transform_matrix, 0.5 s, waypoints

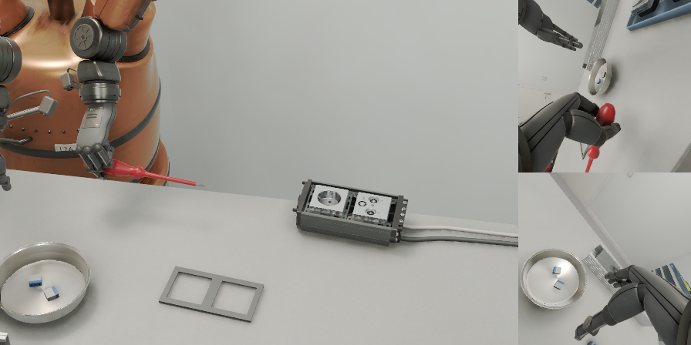R 595 113 142, 0 0 -100, 100 0 0, 81, tips 13 -10 103, 18 89 104, 3 90 105, -11 90 102. L 421 222 80, 4 27 -96, -99 14 0, 1, tips 19 -29 103, 14 -46 103, 5 -39 51, -9 -36 47. Camera 1452 640 987, -76 -12 -64, -16 99 0
right matrix: 0.000 1.000 0.000 0.595 1.000 0.000 0.000 0.113 0.000 0.000 -1.000 0.142; gripper: 0.081; thumb: 0.013 -0.010 0.103; index: 0.018 0.089 0.104; middle: 0.003 0.090 0.105; ring: -0.011 0.090 0.102
left matrix: -0.132 -0.990 0.041 0.421 -0.952 0.138 0.273 0.222 -0.276 -0.004 -0.961 0.080; gripper: 0.001; thumb: 0.019 -0.029 0.103; index: 0.014 -0.046 0.103; middle: 0.005 -0.039 0.051; ring: -0.009 -0.036 0.047

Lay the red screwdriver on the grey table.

right matrix: 0.000 1.000 0.001 0.595 1.000 0.000 0.000 0.113 0.000 0.001 -1.000 0.142
left matrix: -0.130 -0.991 0.042 0.421 -0.952 0.137 0.273 0.224 -0.276 -0.004 -0.961 0.023; gripper: 0.000; thumb: 0.018 -0.048 0.096; index: 0.018 -0.030 0.096; middle: 0.005 -0.038 0.053
